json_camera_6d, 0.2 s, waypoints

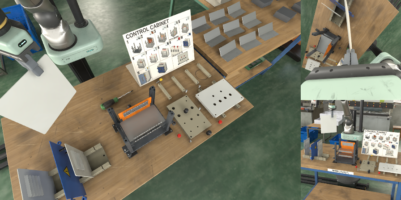R -302 -79 391, -1 47 88, -93 -33 16, 1. Base. Camera 750, 2 -47 -88
{"arm": {"position": [-0.302, -0.079, 0.391], "rotation": [-0.364, 0.820, -0.442, -0.931, -0.328, 0.159], "gripper": 0.001}, "base": [0.000, 0.000, 0.000]}

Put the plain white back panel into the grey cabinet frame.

{"arm": {"position": [-0.252, -0.089, 0.402], "rotation": [-0.475, 0.774, -0.419, -0.880, -0.425, 0.212], "gripper": 0.000}, "base": [0.000, 0.000, 0.000]}
